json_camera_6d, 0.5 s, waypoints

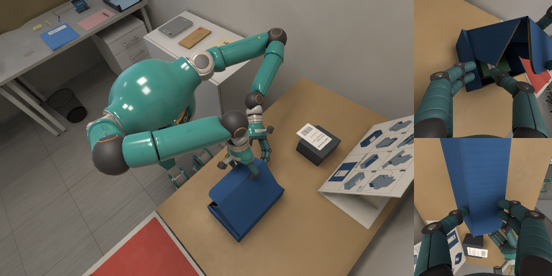R 125 106 734, 24 60 76, -64 -49 59, 53, tips 0 -36 146, 12 34 147, -12 34 147. L 193 91 836, 5 100 -4, -88 3 -48, 25, tips 0 20 145, 12 -21 146, -12 -23 146. Base. Camera 1678, -14 -54 -83
{"right": {"position": [0.125, 0.106, 0.734], "rotation": [-0.727, 0.630, -0.273, -0.644, -0.490, 0.587], "gripper": 0.053, "thumb": [0.000, -0.036, 0.146], "index": [0.012, 0.034, 0.147], "middle": [-0.012, 0.034, 0.147]}, "left": {"position": [0.193, 0.091, 0.836], "rotation": [0.479, -0.057, -0.876, -0.876, 0.028, -0.481], "gripper": 0.025, "thumb": [0.000, 0.020, 0.145], "index": [0.012, -0.021, 0.146], "middle": [-0.012, -0.023, 0.146]}, "base": [0.000, 0.000, 0.000]}

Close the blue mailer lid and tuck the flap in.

{"right": {"position": [0.125, 0.107, 0.734], "rotation": [-0.727, 0.631, -0.272, -0.645, -0.490, 0.587], "gripper": 0.054, "thumb": [0.000, -0.036, 0.145], "index": [0.012, 0.035, 0.146], "middle": [-0.012, 0.035, 0.147]}, "left": {"position": [0.227, 0.067, 0.846], "rotation": [0.662, 0.098, -0.743, -0.744, -0.035, -0.667], "gripper": 0.022, "thumb": [0.000, 0.020, 0.145], "index": [0.012, -0.019, 0.146], "middle": [-0.012, -0.019, 0.146]}, "base": [0.000, 0.000, 0.000]}
